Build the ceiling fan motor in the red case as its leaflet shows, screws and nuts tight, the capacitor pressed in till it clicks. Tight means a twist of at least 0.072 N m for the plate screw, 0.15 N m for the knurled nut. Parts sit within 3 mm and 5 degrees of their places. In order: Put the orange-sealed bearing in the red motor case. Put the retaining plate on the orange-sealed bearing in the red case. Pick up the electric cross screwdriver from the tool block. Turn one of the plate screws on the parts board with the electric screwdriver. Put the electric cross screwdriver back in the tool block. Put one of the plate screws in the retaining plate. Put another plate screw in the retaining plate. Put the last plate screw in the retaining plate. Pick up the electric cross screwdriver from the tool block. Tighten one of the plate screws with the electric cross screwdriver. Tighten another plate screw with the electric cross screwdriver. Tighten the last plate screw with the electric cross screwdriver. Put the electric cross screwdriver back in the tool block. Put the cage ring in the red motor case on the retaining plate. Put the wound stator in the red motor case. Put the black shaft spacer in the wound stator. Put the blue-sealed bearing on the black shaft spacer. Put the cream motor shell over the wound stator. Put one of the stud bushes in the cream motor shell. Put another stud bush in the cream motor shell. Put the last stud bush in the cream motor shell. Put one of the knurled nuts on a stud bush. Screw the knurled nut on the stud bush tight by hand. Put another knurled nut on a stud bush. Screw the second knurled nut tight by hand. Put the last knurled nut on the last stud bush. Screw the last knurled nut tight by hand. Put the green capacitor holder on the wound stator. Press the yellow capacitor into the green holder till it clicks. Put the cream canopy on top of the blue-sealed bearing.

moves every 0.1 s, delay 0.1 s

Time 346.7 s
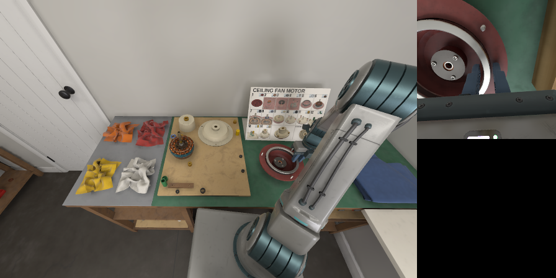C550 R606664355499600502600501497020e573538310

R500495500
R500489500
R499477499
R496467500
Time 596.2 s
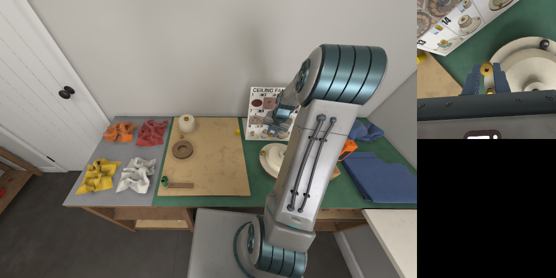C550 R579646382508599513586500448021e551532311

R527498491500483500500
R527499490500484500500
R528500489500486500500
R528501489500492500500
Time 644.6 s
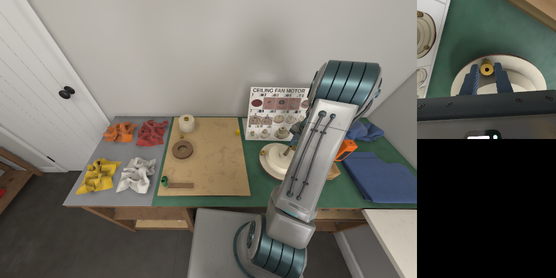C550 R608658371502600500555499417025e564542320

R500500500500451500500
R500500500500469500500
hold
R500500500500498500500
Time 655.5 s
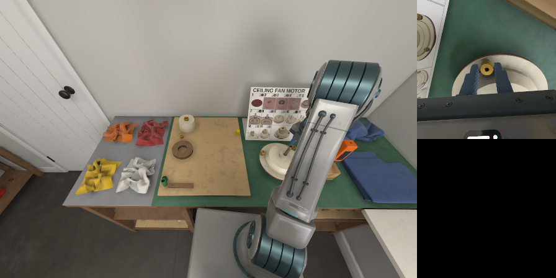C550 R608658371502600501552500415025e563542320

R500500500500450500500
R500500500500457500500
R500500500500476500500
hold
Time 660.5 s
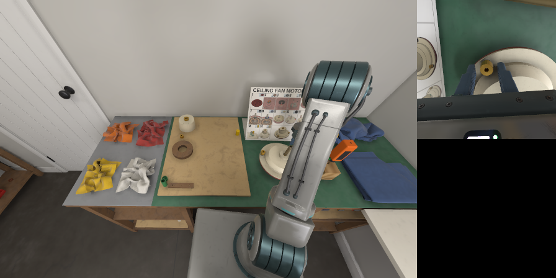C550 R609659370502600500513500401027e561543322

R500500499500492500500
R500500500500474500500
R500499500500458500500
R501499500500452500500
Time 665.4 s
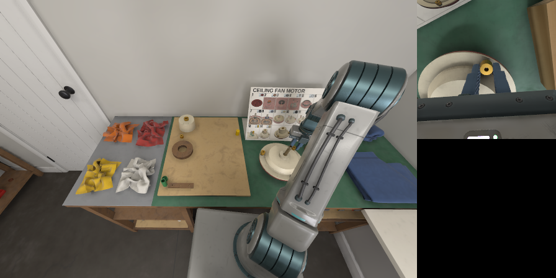C550 R608658371501600502593499463020e570541316

R500500500500520500500
R500500500500523500500
R500500500500524500500
R501500500500524500500
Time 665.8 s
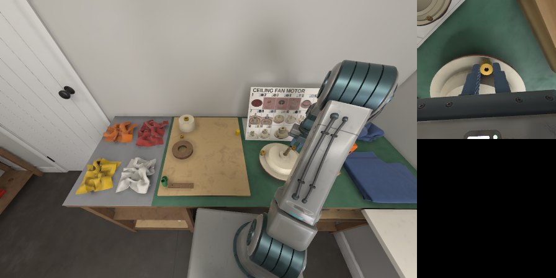C550 R608658371502600501578499438020e567542317

R501500500500524500500
R500500500500524500500
R500500500500523500500
R500500500500523500500
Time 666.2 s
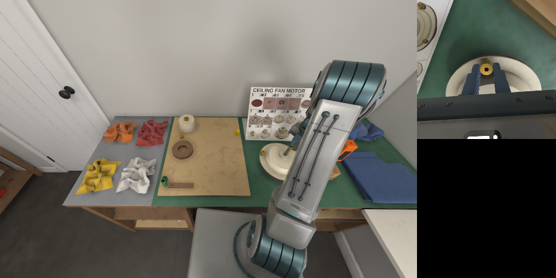C550 R608659371502600500552499414020e565542319

R500500500500524500500
R500500500500524500500
R500500500500520500500
R500500500500511500500
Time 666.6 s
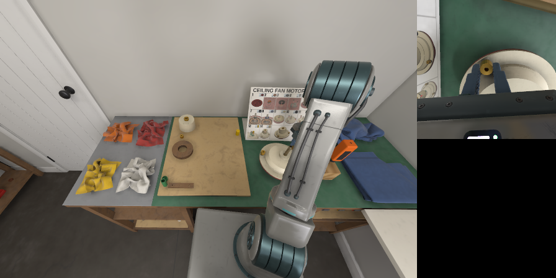C550 R609659370502600500520499402020e562543321

hold
hold
R500500500500499500514
R500500500500499500505
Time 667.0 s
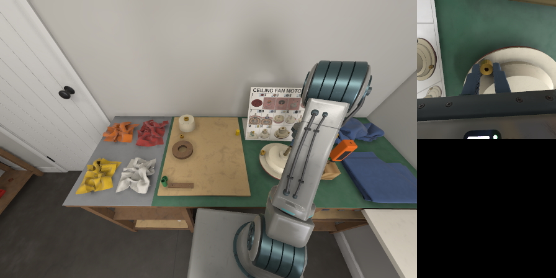C550 R609659370502600500514499401021e561543322

R500500499500498500500
R500500500500484500500
R501500500500466500500
R501500500500456500500
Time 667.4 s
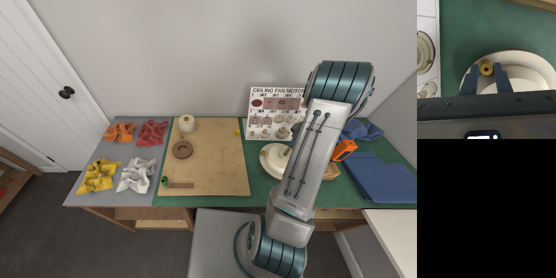C550 R609659370502600500530499405025e562543321

R501500500500453500500
R500500500500453500500
R500500500500454500500
R500499500500468500500
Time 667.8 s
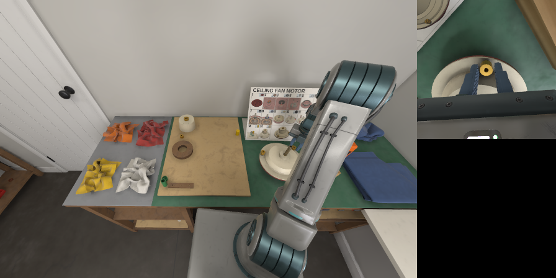C550 R608659371502600501584499445025e567542318

hold
R499500500500498500500
R499500500500500500474
hold
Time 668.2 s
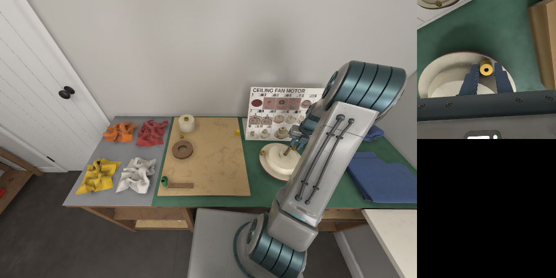C550 R608659371502600502593499463025e570541316

R500500500
hold
R500500500500501500500
R500500500500508500500
R500500500500517500500
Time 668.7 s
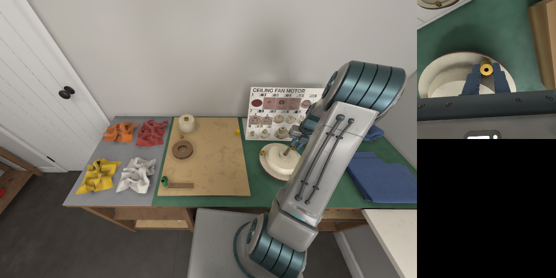C550 R608659371502600502592499462020e569541316

R500500500500522500500
R500500500500524500500
R500500500500524500500
R499500501500523500500
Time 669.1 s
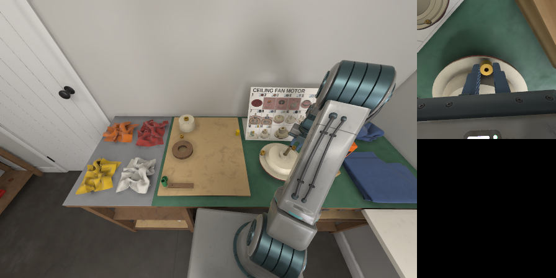C550 R608659371502600501575499434020e567542318

R499500501500523500500
R499500500500523500500
R500500500500523500500
R500500501500523500500
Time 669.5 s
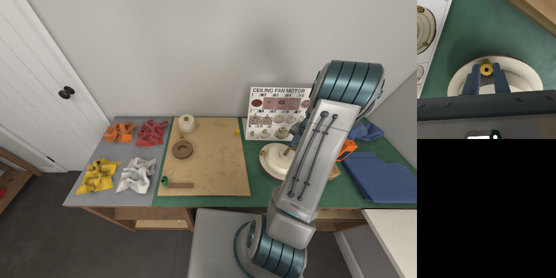C550 R608659371502600500549499413020e564542320

R500500501500524500500
R500500501500523500500
R500500501500515500500
R500500501500506500500
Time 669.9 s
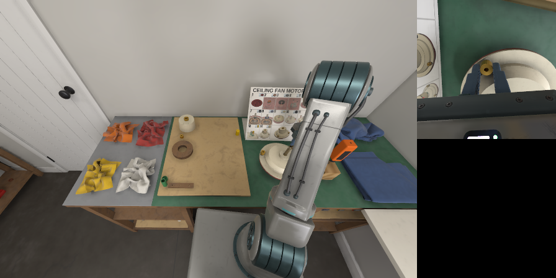C550 R609659370502600499517499402020e562543322

hold
hold
R500500501501500500515
R500500501501500500506
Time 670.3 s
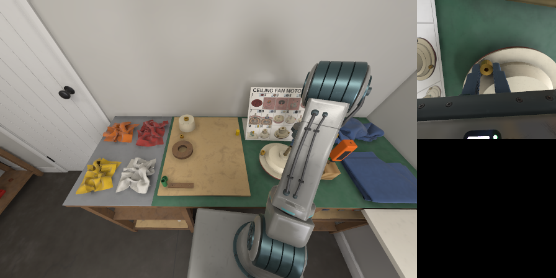C550 R609659370502600499514499401021e561543322

R500500500500499500500
hold
R500500499500493500500
R500501499500475500500
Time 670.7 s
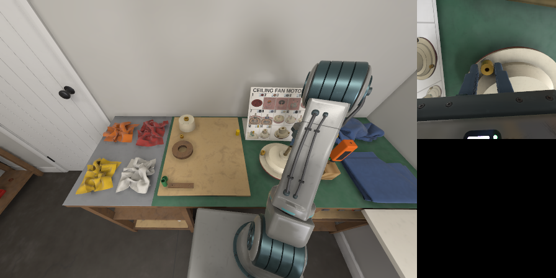C550 R609659371502600500516500401026e561543322

R500501499500460500500
R500500499500454500500
R500500500500453500500
R501500500500453500500
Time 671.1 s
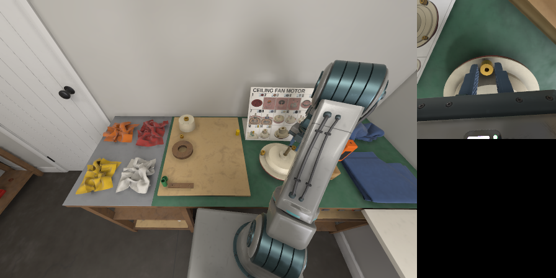C550 R608659371502600501567500426026e565542319

R501500500500461500500
R500499500500478500500
hold
hold
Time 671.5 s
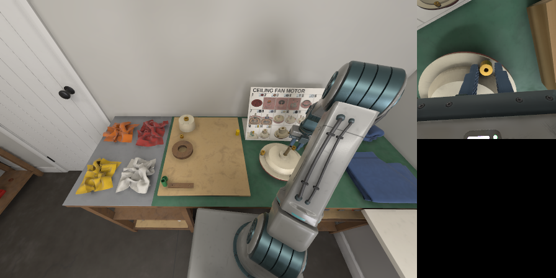C550 R608659371501600502593500463026e570542316

R500500500500501500474
hold
R500500500
hold
R500500500500504500500
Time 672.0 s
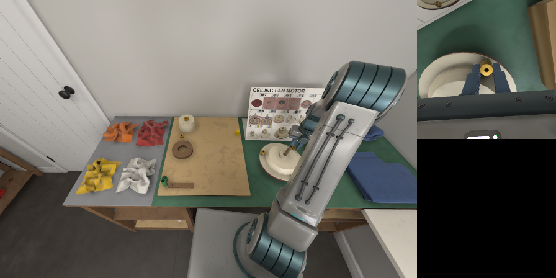C550 R608659371501600502593499462020e570542316

R500500500500512500500
R500500500500520500500
R500500500500523500500
R500500500500523500500
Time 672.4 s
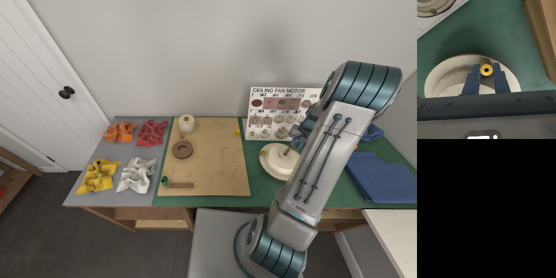C550 R608659371502600501585499448020e568542317

R500500500500523500500
R500499500500523500500
R499499500500523500500
R499499500500523500500
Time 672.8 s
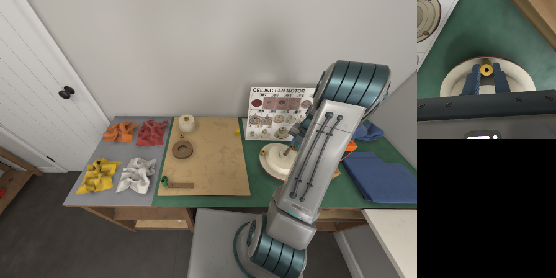C550 R608659371502600501563499422020e566542319

R500499500500523500500
R500499500500523500500
R500499500500523500500
R500499500500519500500
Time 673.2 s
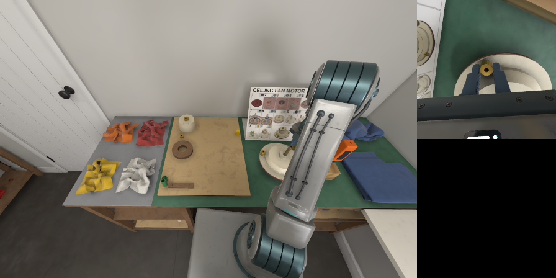C550 R609659370502600500533499406020e563543321

R500499500500511500500
hold
hold
hold
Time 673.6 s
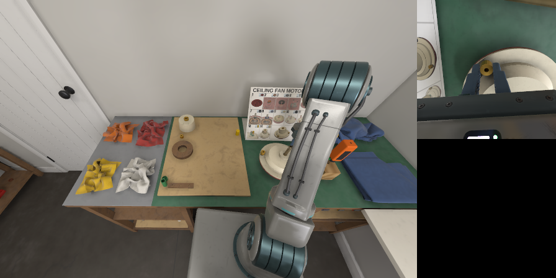C550 R609659370502600500515499401020e561543322

hold
hold
R500498500
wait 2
R500498500500500500514
R500498500500500500505
hold
R499500499
